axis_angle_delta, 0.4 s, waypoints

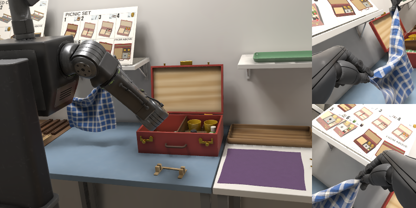R 483 -41 1154, 46 39 -80, 81 18 55, 0, tips 10 44 103, 19 41 105, 4 30 101, -9 36 47, -18 35 43. L 471 146 1060, 12 -50 -86, -81 45 -38, 0, tips 12 -36 105, 22 -39 104, 5 -37 105, -9 -36 47, -18 -35 43. Base. Camera -893 -763 1468, 90 32 -29, 31 -95 -8

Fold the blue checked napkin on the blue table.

right position: 0.0 0.5 1.3; rotation: -0.46 -0.84 0.29 2.1; thumb: 0.5 1.7 -0.8; index: -0.3 -1.2 -0.5; middle: 0.0 -0.2 -0.1; ring: 0.0 0.0 0.0; little: 0.1 -0.1 0.1
left position: -0.1 0.3 -0.5; rotation: -0.01 -0.23 -0.97 0.5; thumb: 0.3 -2.4 -1.1; index: -0.6 1.0 -0.4; middle: -0.1 0.9 -0.5; ring: 0.0 0.0 0.0; little: 0.1 0.1 0.1
base: 0.0 0.0 0.0
